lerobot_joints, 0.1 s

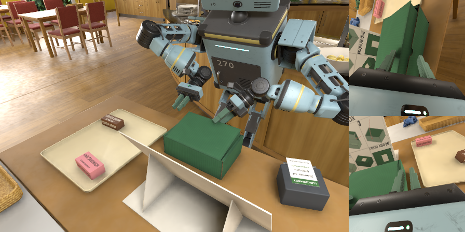R joints 133 14 -125 129 -159 97 130, 511 -66 925, 93 -1 -36, -1 -100 -2, 15. L joints 82 53 -70 139 -148 61 -15, 462 107 887, 61 -48 -63, -72 -1 -69, 56. Torso joints 377. Base. Camera 1167 446 1419, -65 -53 -54, -61 79 -3
{"right_j1.pos": 132.7, "right_j2.pos": 14.5, "right_j3.pos": -125.0, "right_j4.pos": 129.3, "right_j5.pos": -159.5, "right_j6.pos": 97.5, "right_j7.pos": 130.2, "right_grip.pos": 14, "left_j1.pos": 81.8, "left_j2.pos": 53.3, "left_j3.pos": -69.6, "left_j4.pos": 138.6, "left_j5.pos": -148.3, "left_j6.pos": 61.5, "left_j7.pos": -14.8, "left_grip.pos": 51, "t1.pos": 377.4, "forward.pos": 0.0, "left.pos": 0.0, "turn_left.pos": 0.0}

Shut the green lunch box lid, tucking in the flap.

{"right_j1.pos": 132.7, "right_j2.pos": 14.5, "right_j3.pos": -125.0, "right_j4.pos": 129.3, "right_j5.pos": -159.5, "right_j6.pos": 97.4, "right_j7.pos": 130.1, "right_grip.pos": 14, "left_j1.pos": 80.2, "left_j2.pos": 53.5, "left_j3.pos": -70.3, "left_j4.pos": 137.3, "left_j5.pos": -148.7, "left_j6.pos": 59.9, "left_j7.pos": -15.5, "left_grip.pos": 51, "t1.pos": 377.4, "forward.pos": 0.0, "left.pos": 0.1, "turn_left.pos": 0.0}
